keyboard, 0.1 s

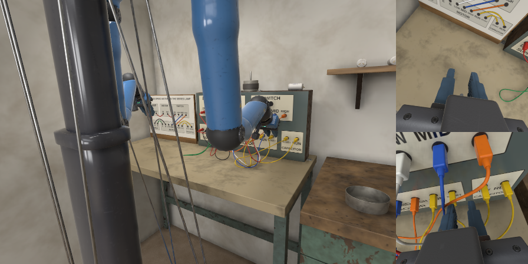R 326 237 972, 45 65 61, 80 0 -60, 22. L -267 140 1170, 22 75 63, 94 0 -33, 27. Base. Camera 373, -1 22 98, 100 5 0

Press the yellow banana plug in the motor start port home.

R> d1 f4 w8
